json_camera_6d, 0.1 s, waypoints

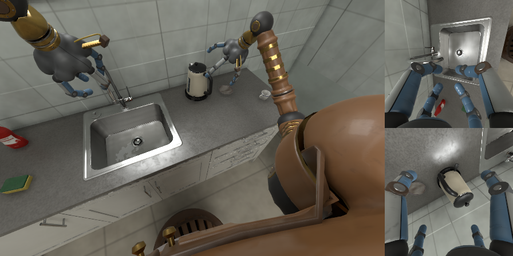R 160 -342 814, -37 19 91, -59 -80 -7, 195, tips 0 -110 179, 110 0 179, 0 109 179, -110 0 179. L -341 -160 505, -7 21 98, 92 40 -1, 52, tips 0 36 179, 35 0 179, 0 -36 179, -36 0 179. Camera 742, 0 -60 -80
{"right": {"position": [0.160, -0.342, 0.814], "rotation": [-0.718, 0.564, -0.409, -0.591, -0.804, -0.071], "gripper": 0.195, "thumb": [0.000, -0.110, 0.179], "index": [0.110, 0.000, 0.179], "middle": [0.000, 0.109, 0.179], "ring": [-0.110, 0.000, 0.179]}, "left": {"position": [-0.341, -0.160, 0.505], "rotation": [0.395, -0.892, 0.219, 0.916, 0.402, -0.015], "gripper": 0.052, "thumb": [0.000, 0.036, 0.179], "index": [0.035, 0.000, 0.179], "middle": [0.000, -0.036, 0.179], "ring": [-0.036, 0.000, 0.179]}}

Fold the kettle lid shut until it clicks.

{"right": {"position": [0.163, -0.341, 0.810], "rotation": [-0.714, 0.563, -0.417, -0.593, -0.803, -0.068], "gripper": 0.195, "thumb": [0.000, -0.110, 0.179], "index": [0.110, 0.000, 0.179], "middle": [0.000, 0.110, 0.179], "ring": [-0.110, 0.000, 0.179]}, "left": {"position": [-0.342, -0.160, 0.506], "rotation": [0.395, -0.892, 0.219, 0.916, 0.402, -0.016], "gripper": 0.052, "thumb": [0.000, 0.036, 0.179], "index": [0.035, 0.000, 0.179], "middle": [0.000, -0.036, 0.179], "ring": [-0.036, 0.000, 0.179]}}
